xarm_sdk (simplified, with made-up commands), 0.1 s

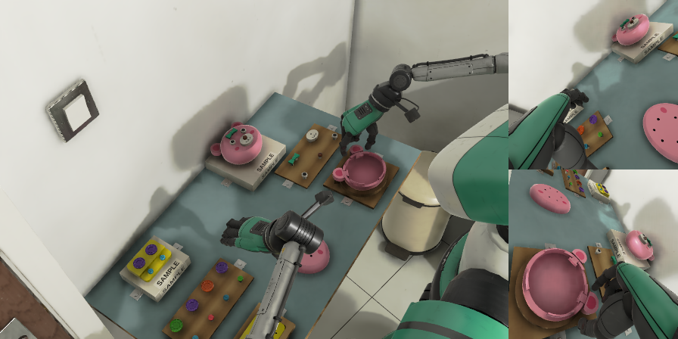R 454 -322 43, -1 0 -100, 62 79 -1, 31, tips 15 15 124, 15 79 126, 7 43 70, -10 41 61, -22 39 55. L 455 97 124, 1 0 -100, -100 10 -1, 96, tips 15 26 115, 21 -119 115, 4 -122 115, -13 -123 111, -28 -116 93. Base. Camera 107 513 1044, 41 -49 -77, -82 -57 -7
right.set_servo_cartesian([454.3, -322.5, 42.8, -179.6, -0.3, 141.7])
right.set_gripper_position(277)
right.move_thumb(14.9, 14.5, 124.3)
right.move_index(14.5, 79.0, 125.5)
right.move_middle(6.8, 42.6, 69.5)
right.move_ring(-9.6, 40.8, 60.7)
right.move_little(-21.6, 39.3, 54.8)
left.set_servo_cartesian([455.5, 97.4, 124.0, -179.5, 0.3, -95.6])
left.set_gripper_position(850)
left.move_thumb(15.2, 25.7, 115.0)
left.move_index(20.7, -118.6, 115.2)
left.move_middle(3.9, -121.5, 114.9)
left.move_ring(-12.5, -122.8, 111.2)
left.move_little(-28.3, -116.5, 92.8)
base.move(0.0, 0.0, 0.0)

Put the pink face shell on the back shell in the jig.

right.set_servo_cartesian([454.5, -322.5, 55.4, -179.6, -0.3, 141.7])
right.set_gripper_position(286)
right.move_thumb(15.0, 13.8, 124.3)
right.move_index(15.3, 79.4, 125.6)
right.move_middle(5.8, 43.4, 73.0)
right.move_ring(-9.6, 39.8, 64.7)
right.move_little(-21.5, 39.3, 56.8)
left.set_servo_cartesian([439.2, 45.2, 90.6, -178.8, 0.3, -95.6])
left.move_thumb(15.4, 29.2, 113.6)
left.move_index(20.8, -121.7, 114.0)
left.move_middle(3.9, -122.5, 114.9)
left.move_ring(-12.6, -122.8, 111.7)
left.move_little(-28.8, -118.5, 90.6)
base.move(0.0, -0.1, 0.0)
